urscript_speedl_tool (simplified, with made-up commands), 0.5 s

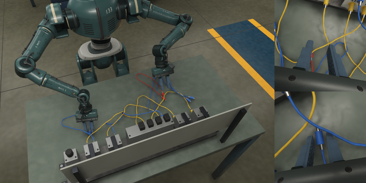R -264 1040 554, 7 86 -51, -99 0 -13, 23. L 154 911 761, 19 86 -47, -94 2 -35, 28. Base. Camera 1056, 0 78 62, 100 0 0

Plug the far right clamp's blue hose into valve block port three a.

right: speedl(in_tool([0.000, 0.000, 0.000, 0.01, -0.01, 0.00]), a=5)
right: rq_move(255)
left: speedl(in_tool([0.000, 0.000, 0.000, 0.00, 0.00, 0.00]), a=5)
left: rq_move(191)
set_base([0.000, 0.000, 0.000])
